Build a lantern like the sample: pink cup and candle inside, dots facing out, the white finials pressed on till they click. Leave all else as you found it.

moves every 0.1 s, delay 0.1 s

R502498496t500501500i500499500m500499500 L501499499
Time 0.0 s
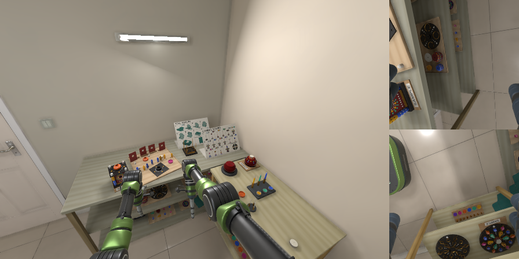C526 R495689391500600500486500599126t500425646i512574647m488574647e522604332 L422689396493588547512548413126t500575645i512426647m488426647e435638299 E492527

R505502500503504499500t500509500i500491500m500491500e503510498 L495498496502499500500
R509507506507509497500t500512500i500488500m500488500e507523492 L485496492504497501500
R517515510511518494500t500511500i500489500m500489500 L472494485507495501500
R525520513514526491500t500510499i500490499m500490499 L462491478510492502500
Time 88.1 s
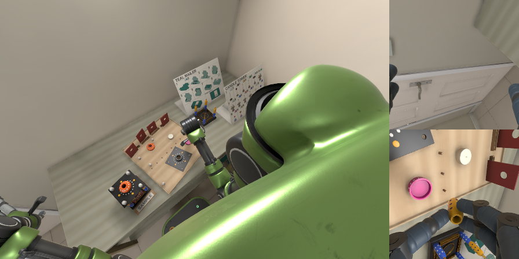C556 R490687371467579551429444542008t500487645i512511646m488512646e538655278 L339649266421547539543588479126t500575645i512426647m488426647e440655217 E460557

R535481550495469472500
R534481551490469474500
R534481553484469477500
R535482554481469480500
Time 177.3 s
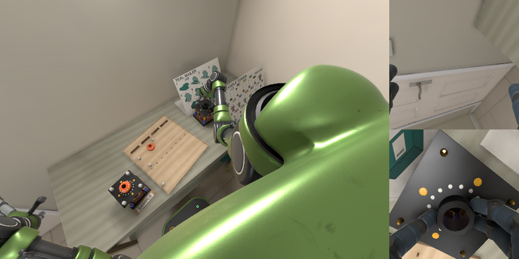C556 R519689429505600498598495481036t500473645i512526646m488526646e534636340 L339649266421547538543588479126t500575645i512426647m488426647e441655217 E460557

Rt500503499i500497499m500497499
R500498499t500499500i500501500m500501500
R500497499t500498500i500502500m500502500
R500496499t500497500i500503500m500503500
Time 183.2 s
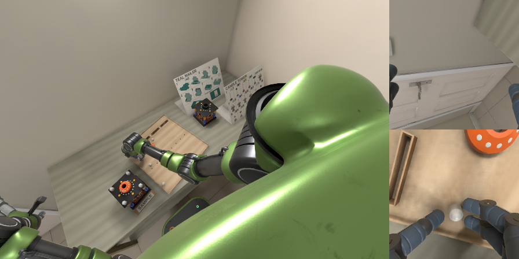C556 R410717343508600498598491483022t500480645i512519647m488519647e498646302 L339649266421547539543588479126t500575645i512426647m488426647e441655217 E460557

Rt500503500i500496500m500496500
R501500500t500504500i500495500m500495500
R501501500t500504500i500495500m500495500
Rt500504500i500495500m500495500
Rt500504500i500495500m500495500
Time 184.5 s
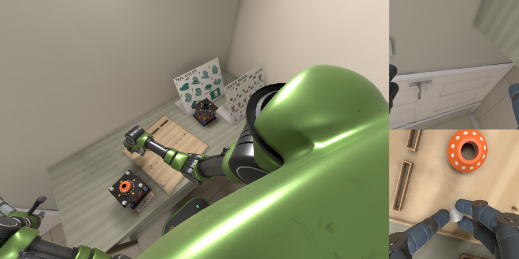C556 R417707350508600498597491479006t500487645i512510646m488511647e503648302 L339649266421547539543588479126t500575645i512426647m488426647e441655217 E460557

R547482543500507499500
R547484543500507499500
R547485543500507499500
R547486543500507499500
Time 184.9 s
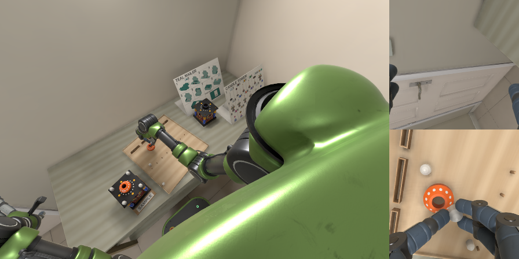C556 R433701365509600497595491471006t500487645i512510646m488511647e509649304 L339649266421547539543588479126t500575645i512426647m488426647e441655217 E460557

R548487543500508498500
R548486543500508498500
R548486543500508498500
R547486543500508499500
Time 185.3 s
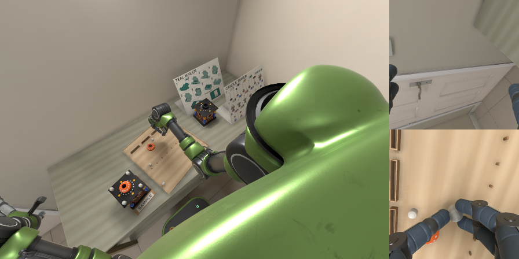C556 R449696380510599495592489462006t500487645i512510646m488511647e514649308 L339649266421547539543588479126t500575645i512426647m488426647e441655217 E460557

R547486543500508499500
R547486543500507499500
R547486543500507499500
R547485543500508499500
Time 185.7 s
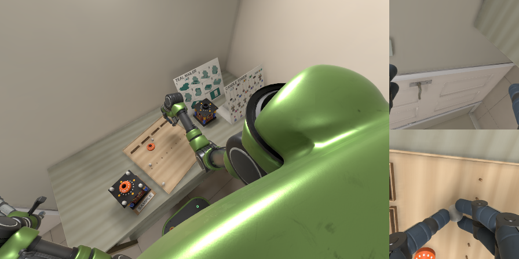C556 R466692395510599494588488454006t500487645i512510646m488511647e517648315 L339649266421547539543588479126t500575645i512426647m488426647e441655217 E460557

R547486543500508499500
R548486543500508498500
R548486543500508498500
R547485543500507499500
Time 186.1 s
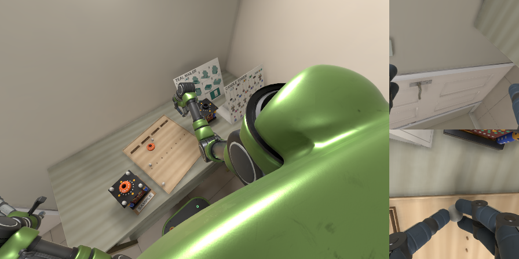C556 R482687411511599493583487445006t500487645i512510646m488511647e519645324 L339649266421547539543588479126t500575645i512426647m488426647e441655217 E460557

R547485543500507499500
R547486543500507499500
R547486543500507499500
R547488543500507499500
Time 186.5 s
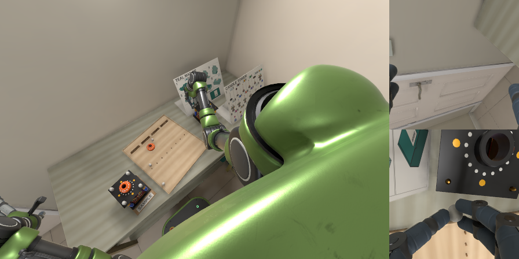C556 R497683424511599491578486439006t500487645i512510646m488511647e523639335 L339649266421547539543588479126t500575645i512426647m488426647e441655217 E460557

R547490542500507499500
R545494540500506499500
R540499535500506499500
R529505525
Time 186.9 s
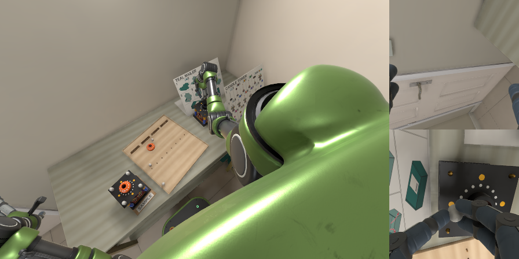C556 R515680441511599489572484432006t500487645i512510646m488510647e528629348 L339649266421547539543588479126t500575645i512426647m488426647e441655217 E460557

R518509515501503500500
R508507506501501500500
R503503501
hold
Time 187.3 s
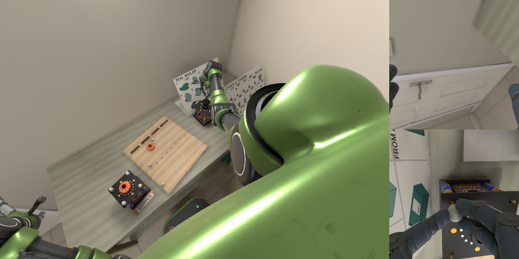C556 R521683447511599489570484430006t500487645i512510646m488510647e532622354 L339649266421547538543588479126t500575645i512426647m488426647e441655217 E460557

hold
R500499499
hold
R500501498501500500500t500512495i500489495m500489495
R500503497502500501500t500519491i500483492m500483492
R500506497503500501500
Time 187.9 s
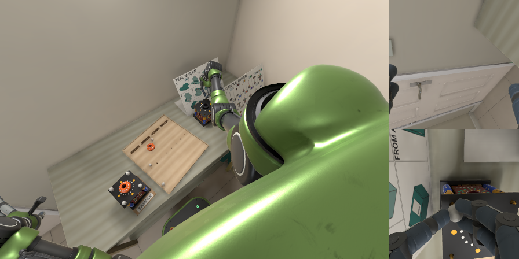C556 R522683447511599489570485430006t500487644i512510646m488510646e532622354 L339649266421547538543588479126t500575645i512426647m488426647e441655217 E460557

R500506497t500519491
R500505498
R500505499
R500507499
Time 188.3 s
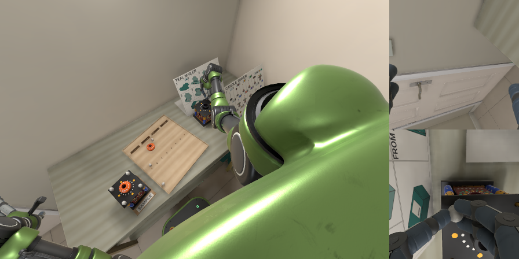C556 R522685447510599492570487430004t500488644i512509646m488510646e532625352 L339649266421547538543588479126t500575645i512426647m488426647e441655217 E460557

R500507499
R500508498
R500510499
R500513499
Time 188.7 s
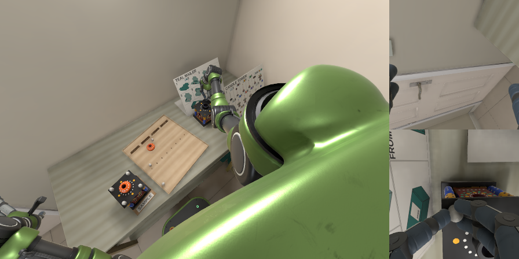C556 R522688447510599492570487430004t500488644i512509646m488510646e532624353 L339649266421547538543588479126t500575645i512426647m488426647e441655217 E460557

R500517498
R500519497
hold
hold
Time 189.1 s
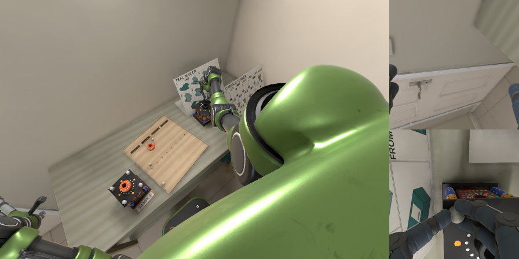C555 R521689449510599493570488429003t500489643i512509645m488511646e532623356 L339649267421547539543588480126t500575645i512426647m488426647e441655219 E460557

R501517497
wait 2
R501506497
R501497497
R501496497
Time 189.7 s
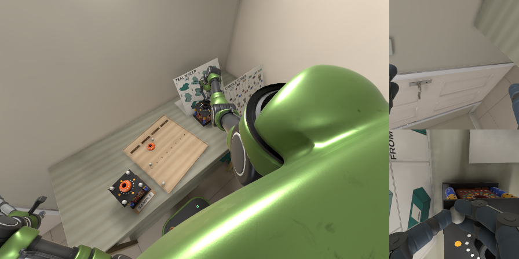C556 R521689449511599493570487429003t500490643i512509645m488511646e532623356 L339649267421547539543588480126t500575645i512426647m488426647e440655219 E460557

R501496497
hold
hold
Rt500519491i500486494
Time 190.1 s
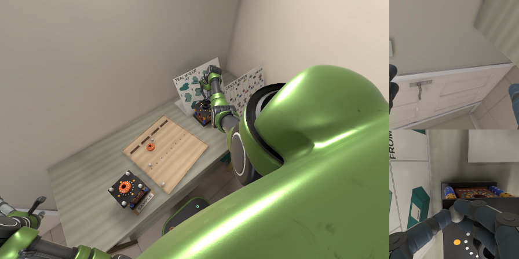C556 R521688446510599491570487430003t500489644i512508646m488510646e532624352 L339649266421547538543588479126t500575645i512426647m488426647e440655216 E460557

Rt500515493i500489495m500488495
R500498498t500505498i500496499m500496499
Rt500499500i500501500m500501500
R500499498t500498500i500502500m500502500
Rt500497500i500503500m500503500
Rt500497500i500505500m500504500
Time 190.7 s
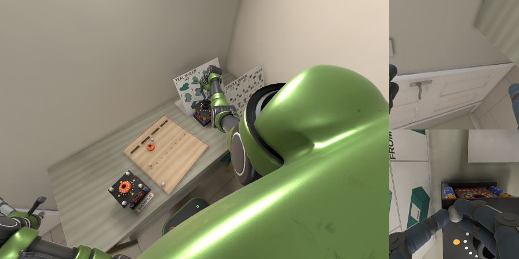C556 R522688447510599492570487430006t500487644i512509646m488511647e532624352 L339649266421547538543588479126t500575645i512426647m488426647e441655217 E460557

R500497498t500494500i500510500m500507499
R499489498t500494501i500510500m500506500
R498480497500499500500t500497501i500506500m500504500
R491473488500496500500i500502501
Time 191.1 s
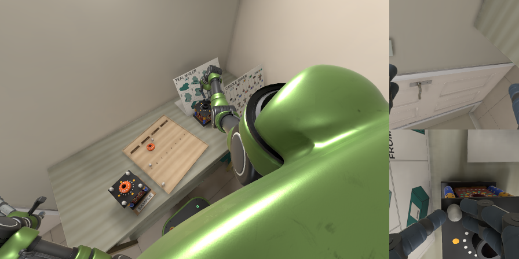C556 R521688447510599492570487430020t500481645i512517646m488518646e532624352 L339649266421547538543588479126t500575645i512426647m488426647e441655217 E460557

R483473476500493501500
R472481463500489501500
R464490453500486501500
R460500448500484500500
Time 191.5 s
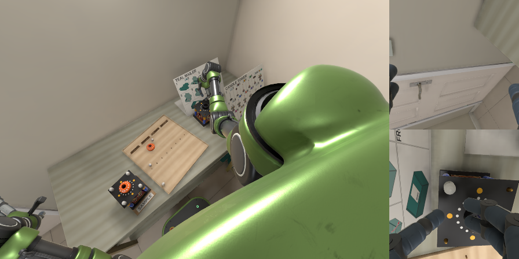C556 R516679440510599493575488435022t500480645i512520647m488519646e530630347 L339649266421547538543588479126t500575645i512426647m488426647e441655217 E460557

R458506446500483500500
R459510446500482500500
R459512447499482501500
R460513447499482501500
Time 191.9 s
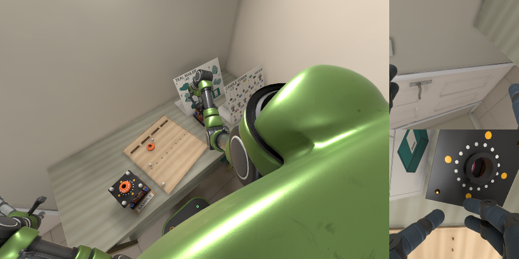C556 R502680422511599496587488452022t500480645i512519647m488519646e526641333 L339649266421547538543588479126t500575645i512426647m488426647e441655217 E460557

R459514447499482501500
R460514447500481501500
R459513447500481501500
R460513447499481501500
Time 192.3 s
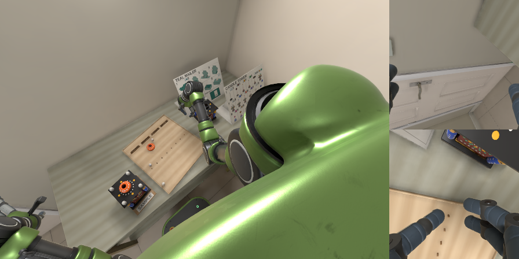C556 R487685404511599498595489472022t500480645i512519647m488519646e523647320 L339649266421547538543588479126t500575645i512426647m488426647e441655217 E460557

R460513447499481501500
R460514448499481501500
R460514448500481501500
R460514448499481501500
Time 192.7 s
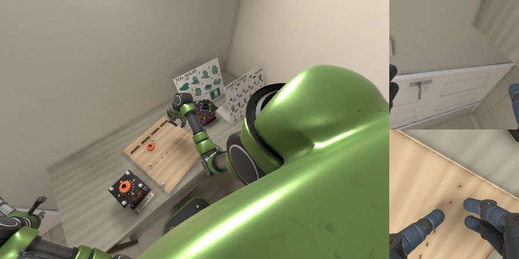C556 R473690386511599501599489495022t500480645i512519647m488519646e522651309 L339649266421547538543588479126t500575645i512426647m488426647e441655217 E460557

R460513447499481501500
R460513447499482501500
R460513447500482501500
R460514448500482501500
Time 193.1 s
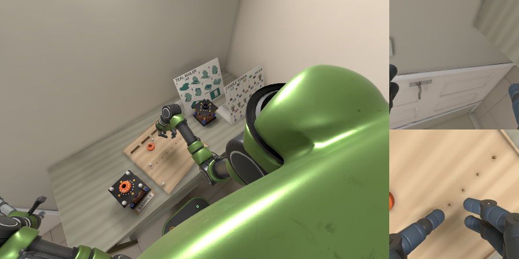C556 R458695367510599503598490519022t500480645i512519647m488519646e521653301 L339649266421547538543588479126t500575645i512426647m488426647e441655217 E460557

R460514448499482501500
R460515448499483501500
R461515449499484501500
R463517451499485501500
